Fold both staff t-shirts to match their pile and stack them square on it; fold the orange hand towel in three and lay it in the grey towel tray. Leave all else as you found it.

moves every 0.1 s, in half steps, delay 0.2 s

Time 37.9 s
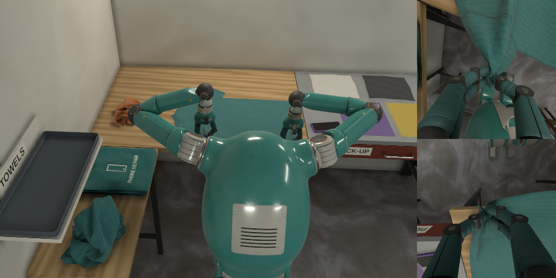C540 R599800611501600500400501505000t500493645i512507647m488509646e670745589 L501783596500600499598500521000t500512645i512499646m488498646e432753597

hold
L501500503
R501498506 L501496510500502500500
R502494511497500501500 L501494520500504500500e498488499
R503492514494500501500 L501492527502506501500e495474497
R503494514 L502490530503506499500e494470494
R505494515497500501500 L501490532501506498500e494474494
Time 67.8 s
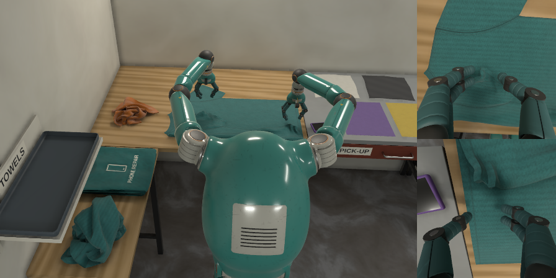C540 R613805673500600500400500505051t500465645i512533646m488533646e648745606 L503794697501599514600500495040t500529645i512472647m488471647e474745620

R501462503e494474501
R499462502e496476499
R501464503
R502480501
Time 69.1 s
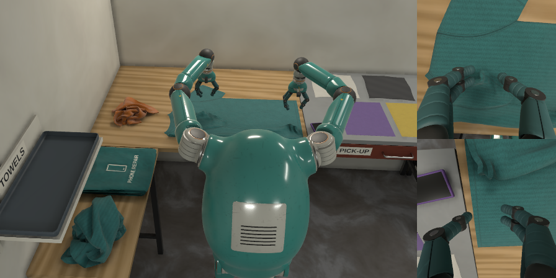C540 R614795682500600500400500506051t500465645i512533646m488533646e648739613 L505793706501599514600500494040t500529645i512472647m488471647e475745628

B560501495
B563500495
B562500494
B557501494
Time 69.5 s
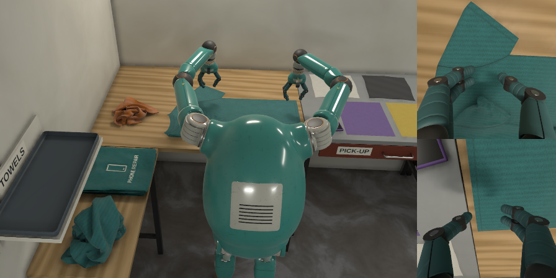C540 R618795708500600500400500507051t500465645i512533646m488533646e650739637 L509794733501599514600500493040t500529645i512472647m488471647e477745654

B550501495
B541500497
B529500498
B516500499
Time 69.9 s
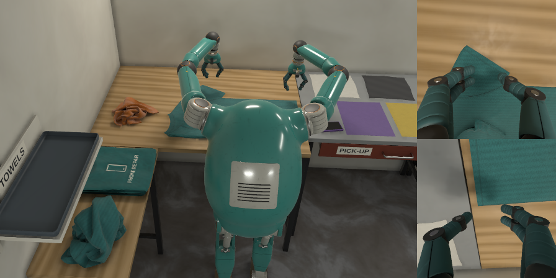C540 R621795726500600500400500509051t500465645i512533646m488533646e653740658 L512794753501599513600500491040t500529645i512472647m488471647e480745677

hold
hold
hold
hold
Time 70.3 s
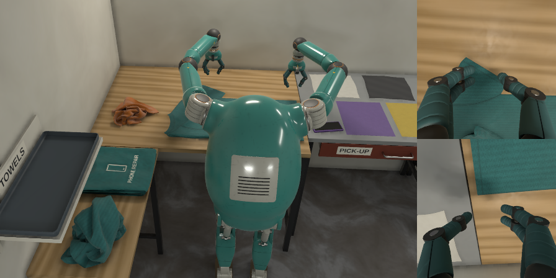C540 R622795729500600500400500509051t500465645i512533646m488533646e653740662 L513794757501599514600500491040t500529645i512472647m488471647e481745681

hold
hold
hold
R499502497500514500500t500504500i500496500m500496500 L497504498498484499500t500496500i500505500m500505500
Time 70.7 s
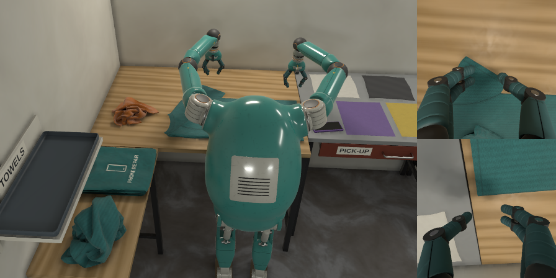C540 R622795729500600500400500509051t500465645i512533646m488533646e653740661 L513794757501599514600500491040t500529645i512472647m488471647e481745681

R499506494500526500500t500511500i500488500m500488500 L492508497498470499500t500495500m500506500
R498508492500530500500t500511500 L491510499498464499500t500495500i500505500
R497506491500532500500t500502500i500498500m500498500 L491508499499464497500t500497499i500503499m500503499
R498506492500532500500t500511497i500492498m500492498 L491508496498464496500t500491497i500508498m500507498
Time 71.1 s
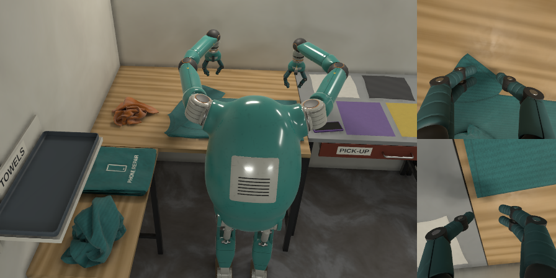C540 R621796728500600500403500524034t500474645i512525647m488525647e654740661 L511795756499599513600499509031t500525645i512476647m488476647e481745681

R497508493500532500500t500501500i500499500m500499500 L491508496498464496500t500499500i500501500m500501500
R497508493500532500500t500511497i500491498m500491498 L489508498497462498500t500501501
R498506492500532500500t500499502i500500501m500500501 L489508498498462499500
R498506492500530500500t500505499i500496499m500496499 L492508497498464499500
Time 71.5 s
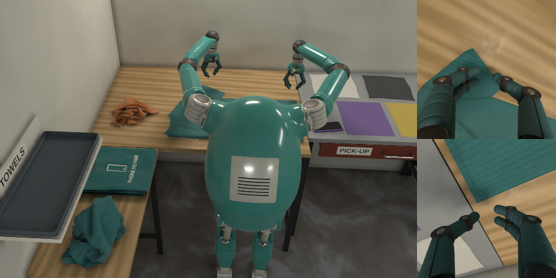C540 R621798727500600500411500546025t500479644i512521646m488521646e655741660 L509797756499599511593498536024t500521645i512479646m488479646e480746681

R498506492500530500500t500496502i500503501m500502501 L491510496498464496500
R498506492500532500500i500502501e505494496 L492510497498464496500
R498506492500532500500 L489508498498464499500
R497506493500530500500 L491506499498464499500
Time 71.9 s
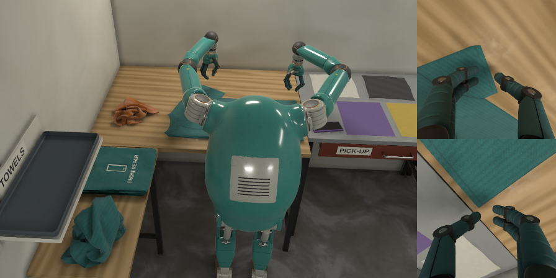C540 R621799725500600500425500566023t500480645i512520646m488520646e657741659 L507799755498600508580497560027t500523645i512478647m488478647e480747681

R498508492500530500500 L491508499497464498500
R498506492500532500500 L492508497498464496500
R497506493500532500500 L491508496499464497500
R497506493500532500500 L489508498498464499500
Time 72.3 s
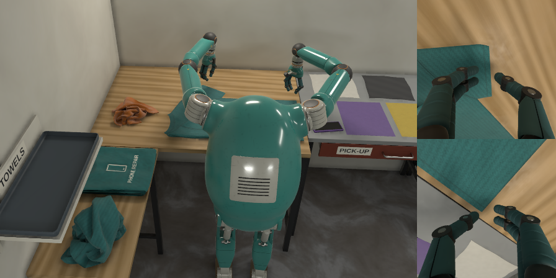C540 R620801723500600500444500583026t500478645i512521647m488520646e658741658 L505800754498600506558497581027t500523645i512478647m488478647e481748681

R498506492500532500500 L489508498497464498500
R498508492500530500500 L492510497498464496500
R498508492500530500500 L491510496499464497500
R497506493500532500500e504496498 L489508498498464499500
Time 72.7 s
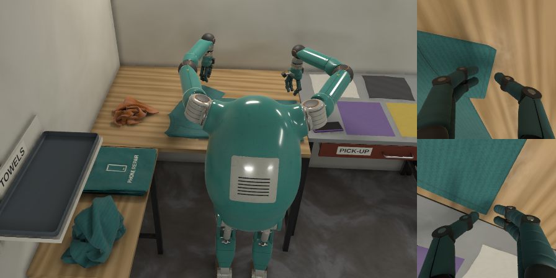C540 R620802721500600500465500594026t500478645i512521647m488520646e659741658 L503802754498600504534497594027t500523645i512478647m488478647e480749681

R497506493500532500500 L489506498497464498500
R498506492500530500500 L492508497497464498500
R498504492500530500500 L491506499499464497500
R498508492499532502500 L491510496499464497500
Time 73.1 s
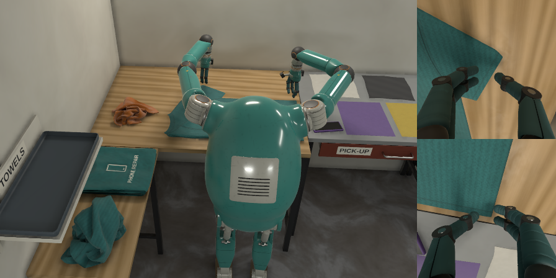C540 R619803720500600501485499599026t500478645i512521647m488520646e660741657 L501804753499600501511499599027t500523645i512478647m488478647e479750681

R497506493499530502500 L489508498498466499500
R498504496500518500500 L496506499498480499500
L500502500
hold
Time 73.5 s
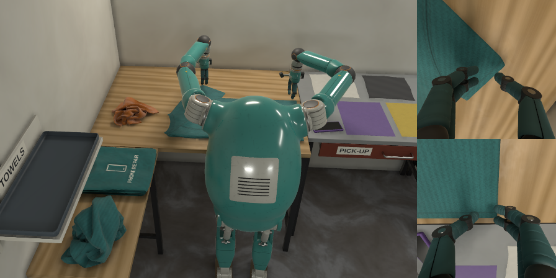C540 R619804719500600500505500600026t500478645i512521647m488520646e661741657 L500805753500600500488500599027t500523645i512478647m488478647e479751681

L498500499500500500500
hold
hold
R503510502 L499512502
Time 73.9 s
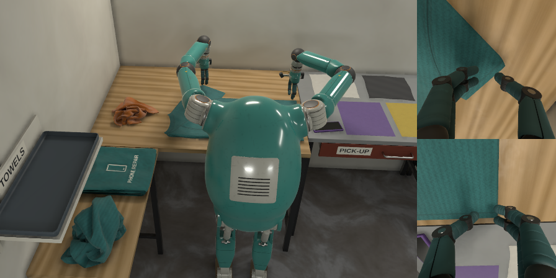C540 R619805719500600500505500600026t500478645i512521647m488520646e661741657 L500805753500600500488500599027t500523645i512478647m488478647e478751681

R505520503 L497522505
R507530504 L497532508
R508532506 L496532509
R508530506e495506504 L496530507
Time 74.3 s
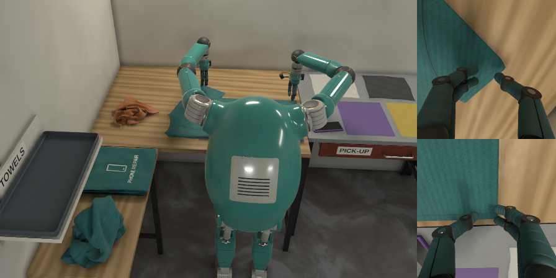C540 R620809720500600500505500600026t500478645i512521647m488520646e661743657 L499811754500600500488500599027t500523645i512478647m488478647e480753681

R505524503e495502504 L497524505
R502514501e499504502 L498514503
hold
hold
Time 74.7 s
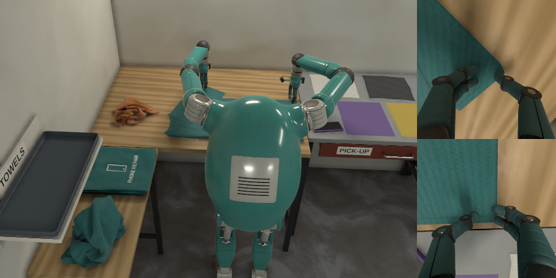C540 R621814720500600500505500600026t500478645i512521647m488520646e660745657 L498815755500600500488500599027t500523645i512478647m488478647e483755682

L500498500
hold
R502504501 L500504500
R502506501 L500506500
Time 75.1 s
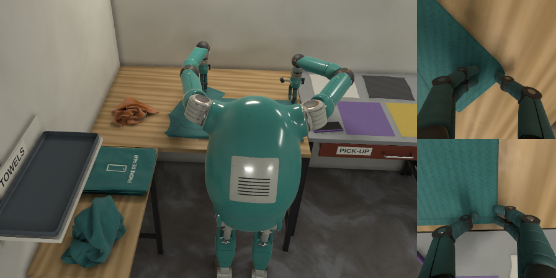C540 R621813720500600500505500600026t500478645i512521647m488520646e660745657 L498815755500600500488500599027t500523645i512478647m488478647e482755682

R500506500 L500508500
R498506499 L500506500
R498506499 L500506500
R500506500 L500506500
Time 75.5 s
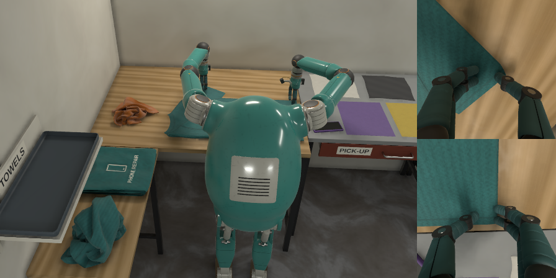C540 R621815720500600500505500600026t500478645i512521647m488520646e660745657 L498816755500600500488500599027t500523645i512478647m488478647e483755682

R500508500 L500508500
hold
L499508502
hold
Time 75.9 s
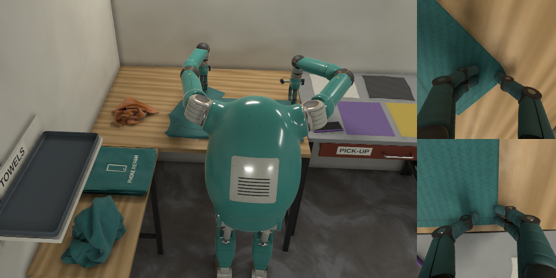C540 R621815720500600500505500600025t500478645i512521647m488520646e660746657 L498817755500600500488500599027t500523645i512479646m488479646e483756682

Rm500501501
hold
Li500499501m500498501
hold
Rt500503501i500496500m500496500 Lt500496500i500503500m500503500
Rt500504500i500495500m500495500 L500508500t500495500i500504500m500504500
R499508497t500505500i500495500m500495500 L501508498i500505500m500504500
R501508496t500505500i500495500m500495500 L501508496t500495500i500504500m500504500
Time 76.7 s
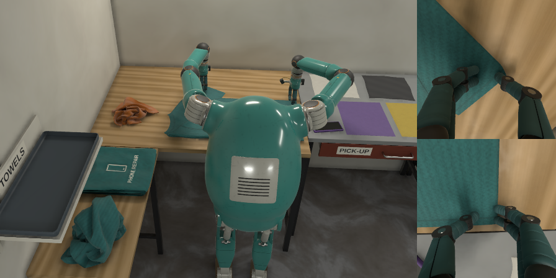C540 R621815720500600500505500600023t500479646i512520647m488519647e660746657 L498817755500600500488500599025t500521645i512479646m488479646e483756682

R501506496t500505500i500495500m500495500 L501508496t500495500i500504500m500504500
R501506496t500504500i500495500m500495500 L501508496i500504500
R501508496t500505500i500495500m500495500 L499506494t500496500i500504500m500504500
R499508494t500504500i500494500m500495500 L499508494t500496500i500504500
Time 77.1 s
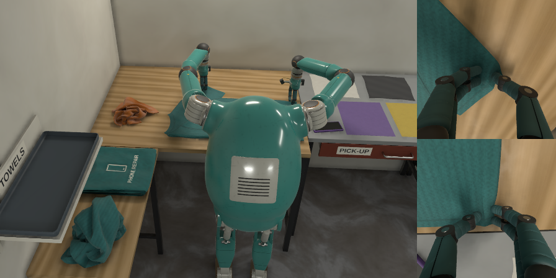C540 R621815719500600500505500600012t500485645i512514647m488514647e661745657 L499817754500600500488500599014t500516645i512484646m488484646e480756681

R500506493t500504500i500494500m500495500 L501508496t500496501i500504501m500503501
Rt500504501i500494500m500495500 L501508496t500496501i500504501m500503501
R501508496t500504501i500494500m500495500 L499508494t500495500i500504500m500504500
Rt500504500i500494499m500494499 Lt500494500i500505500m500505500
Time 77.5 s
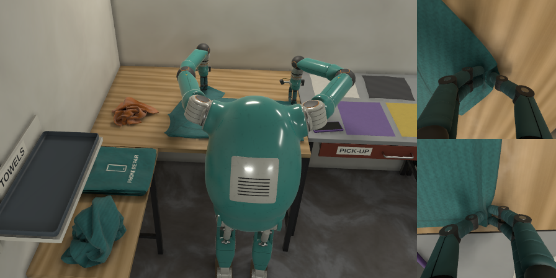C540 R621815718500600501505499600002t500490645i512508647m488509647e662745656 L499816752500600501488499599005t500511646i512489647m488488646e478756681

Rt500501500i500493499m500493499 L499508497t500494500i500505500m500505500
Rt500506497i500494497m500494497 Lt500495500i500505500
R501508498t500515493i500487494m500487494 Lt500495500i500505500m500505500
Rt500524487i500481490m500481490 Lt500499499i500506499m500506499
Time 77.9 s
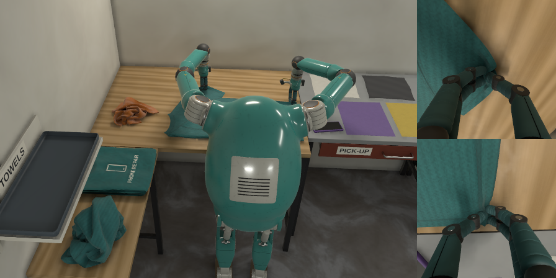C540 R620814718500600501505499600000t500491646i512505648m488507648e662745656 L499816752500600501488499599000t500506646i512492647m488492647e476756680

Rt500526485i500479489m500479489 Li500507499m500506499
Li500502499m500507499
Lt500488495i500508496m500508496
Lt500478489i500515492m500514492
Lt500471483i500521488m500519488
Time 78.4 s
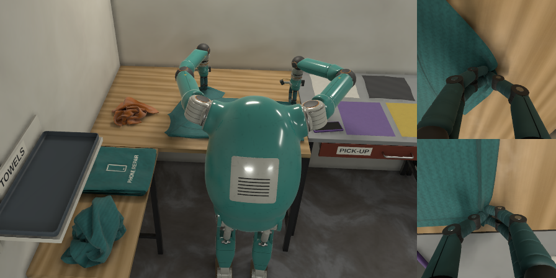C540 R620815718500600501505499600000t500492645i512505647m488505647e662745656 L499816752500600500488500599000t500508646i512495647m488495648e476756680

Li500521489m500520489
hold
Lt500474484
R500504500 L498500499
R501498498503500499500 L499488497499502502500
R501494498506500499500 L499474494
R499490497507500500500 L500466493500504500500i500520489
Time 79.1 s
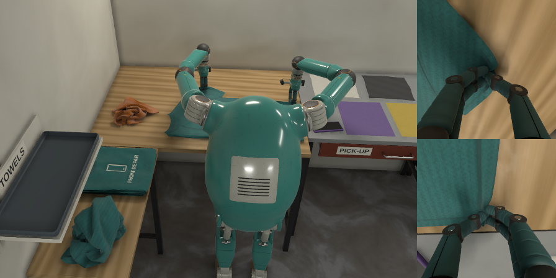C540 R620815717500600501505499600000t500492645i512505647m488505647e662745656 L499816751500600500488500599000t500505646i512495647m488495646e476756680

R501488496507500500500 L499464490
R501488496506500499500 L499466487500504500500
R499488494506500499500 L498466484500504500500
R499488494507500500500 L499466483498504499500t500479486
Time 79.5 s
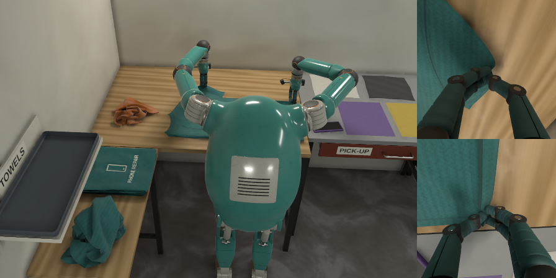C540 R621812717501600506505494600000t500492645i512504647m488505647e665743654 L498808749500600500491500600000t500500644i512500645m488495646e472753679

R500488493509500501500 L500464481498504499500m500519490
R499488490507500500500 L501466477500504500500t500483489i500515492m500510495
R499488490507500500500 L499468473500504500500
R499488490507500500500 L498468467500504500500
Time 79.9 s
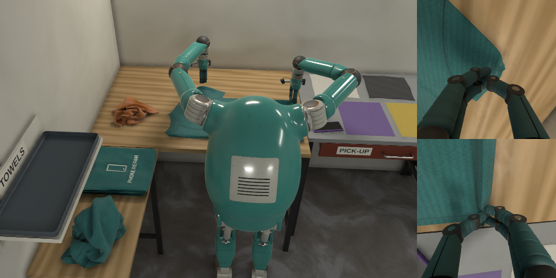C540 R620809715501599512505488599000t500492645i512504647m488505647e667742651 L499800745500600500494500600000t500497642i512500644m488504642e467749678

R499490487507500500500 L498468463497504501500t500508503i500496502m500491504
R500488486507500500500 L497470457498506499500
R498490484507500500500 L498472456500506500500
R499490483508500498500 L496474455500504500500t500503501i500501500m500496502
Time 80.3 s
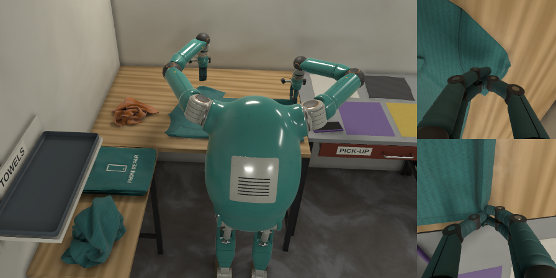C540 R620807713501598518505482598000t500492645i512504647m488505647e670740648 L498793737500600500497500600000t500499643i512498646m488502644e459747674

R499492483508500498500 L498478453498504499500t500503501i500500501m500495502
R499492483507500500500 L499480451498504499500t500505502i500498501m500493503
R499492483509500501500 L497482450500504500500t500507502i500497501m500492503
R499492483509500501500 L496482447499504502500
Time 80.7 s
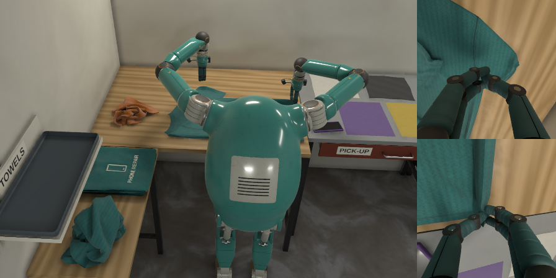C540 R620805710502597523505477597000t500492645i512504647m488505647e673739644 L498789728500600500500500600000t500499643i512498646m488502644e452745670

R498494482507500500500 L498484446497504501500i500497501
R498494482507500500500 L499488444498504499500t500506501
R499496483508500498500 L498494446498504499500i500497501
R499498480508500498500e510490485 L497498443500506500500
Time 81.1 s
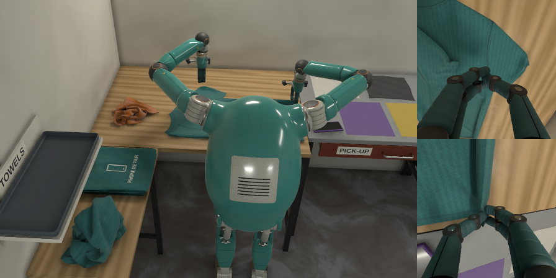C540 R620803706501595530505470595000t500492645i512504647m488505647e676738641 L497785715499600500504500600000t500500642i512498646m488503643e445743665

R499502480508500498500 L497502443500506500500
R499500480509500501500 L497504443498504499500m500491504
R500502481507500500500 L498506446498504499500m500490504
R499502483507500500500 L499508447498504499500t500506502i500496502
